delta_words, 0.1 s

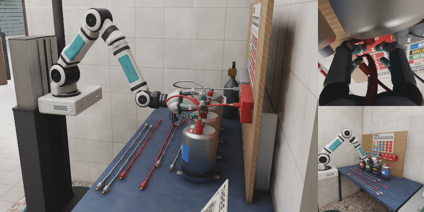R 184 373 1238, 97 3 -22, 10 -95 31, 48, tips 0 -31 147, 29 -10 147, 20 28 147, -18 25 147, -29 -10 147. Base. Camera 635, 0 29 96, 100 0 0

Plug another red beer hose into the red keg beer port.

R left 16 up 3 away 4 close 2t500500500i500500500m498497500r500500500l500499500 B500500500
